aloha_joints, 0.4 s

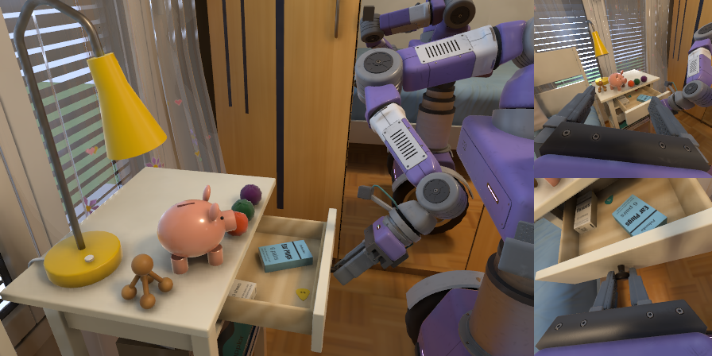R joints 3 100 36 113 22 -83 141, 383 142 24, 68 19 -71, 0 -97 -26, 23. L joints 89 26 -3 133 62 88 -19, 221 372 284, 89 -45 -7, -45 -83 -33, 94. Torso joints 135. Camera 393 712 516, 20 -86 -46, -97 -22 -2
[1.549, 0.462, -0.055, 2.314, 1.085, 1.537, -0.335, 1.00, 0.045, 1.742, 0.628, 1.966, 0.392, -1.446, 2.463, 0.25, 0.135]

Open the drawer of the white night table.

[1.551, 0.461, -0.056, 2.316, 1.084, 1.539, -0.336, 1.00, 0.038, 1.763, 0.624, 2.025, 0.387, -1.504, 2.492, 0.01, 0.135]
